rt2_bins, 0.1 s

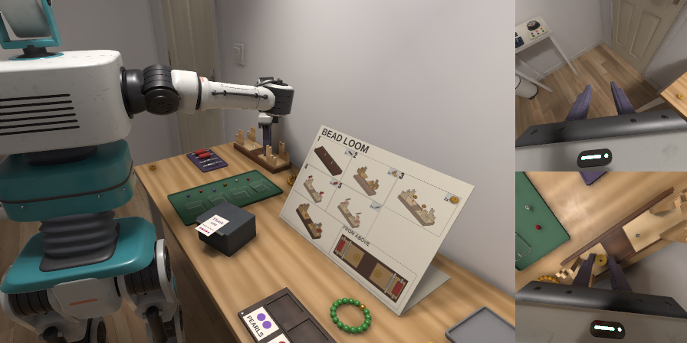R 399 -590 51, 0 0 -100, 92 -38 0, 35. L 516 262 314, 69 -14 -71, -20 -98 0, 46. Camera -737 -292 586, 86 -19 -47, -23 -97 -2

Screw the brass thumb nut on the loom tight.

0 128 128 128 128 128 169 186 128 128 128 128 128 128 163
